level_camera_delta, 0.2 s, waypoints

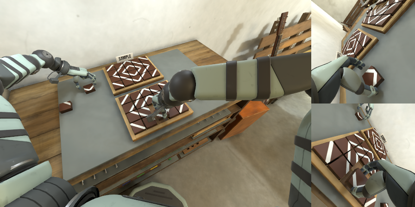R 22 440 303, 15 99 -6, -45 12 88, 45, tips 13 9 104, 20 67 105, 5 67 105, -8 36 47. L -360 470 494, 0 100 0, -85 0 -52, 65, tips 13 -1 105, 19 -78 106, 5 -78 106, -9 -34 56. Base. Camera 522, 0 79 62, 100 0 0

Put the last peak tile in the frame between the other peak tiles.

R499511501499498497485t501517498i499492499m501492498r500500500 L499510501501501501493t499496500i500504500m500505500r500500499 B500500500
